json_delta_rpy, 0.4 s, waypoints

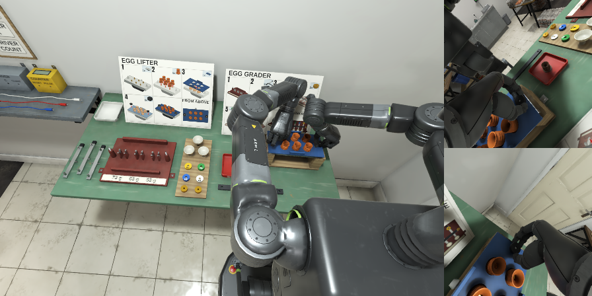R 473 -104 120, 1 1 -100, 5 -100 -1, 17, tips 8 30 123, 24 63 125, 6 62 125, -10 43 56, -22 42 51. L 477 98 122, 0 1 -100, 96 -29 0, 18, tips 20 -30 124, 24 -62 125, 6 -63 124, -10 -43 56, -22 -42 51. Base. Camera -103 303 842, 58 0 -81, 6 -100 4

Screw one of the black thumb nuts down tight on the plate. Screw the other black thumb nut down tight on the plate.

{"right": {"position": {"x": 0.5, "y": -0.1, "z": 0.1}, "rotation": {"roll": 0.1, "pitch": 0.0, "yaw": -0.4}, "grip": 0.02, "thumb": {"thumb_x": 11.2, "thumb_y": 7.4, "thumb_z": -0.9}, "index": {"index_x": -1.9, "index_y": -4.5, "index_z": -0.8}, "middle": {"middle_x": 0.8, "middle_y": -2.2, "middle_z": -0.9}, "ring": {"ring_x": 0.1, "ring_y": -0.4, "ring_z": 0.1}, "little": {"little_x": 0.9, "little_y": -1.3, "little_z": 1.2}}, "left": {"rotation": {"roll": 0.2, "pitch": 0.2, "yaw": -0.7}, "grip": 0.03, "thumb": {"thumb_x": -10.4, "thumb_y": -16.4, "thumb_z": -6.1}, "index": {"index_x": -1.0, "index_y": 6.3, "index_z": -2.1}, "middle": {"middle_x": 0.1, "middle_y": 5.2, "middle_z": -2.7}, "ring": {"ring_x": -0.4, "ring_y": 0.4, "ring_z": -0.1}, "little": {"little_x": 0.5, "little_y": 0.3, "little_z": 0.3}}, "base": {"forward": 0.0, "left": 0.1, "turn_left": 0.0}}
